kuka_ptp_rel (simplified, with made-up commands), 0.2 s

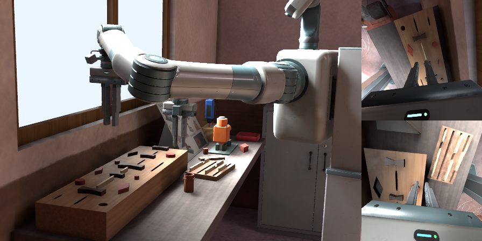R joints 85 15 -88 103 -96 92 -14, 546 17 134, 1 0 -100, -98 -19 -1, 21. L joints 96 70 -77 107 97 -106 -46, 521 461 288, 0 0 -100, 100 10 0, 21. Torso joints 689. Base. Camera -374 1514 528, 51 -84 -17, -85 -52 2

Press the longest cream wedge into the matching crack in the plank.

R: PTP_REL {A1 -0.87, A2 4.83, A3 -0.29, A4 5.49, A5 -0.89, A6 -0.24, A7 2.98}
L: PTP_REL {A1 -0.03, A2 0.05, A3 0.00, A4 -0.06, A5 -0.01, A6 0.03, A7 -0.11}
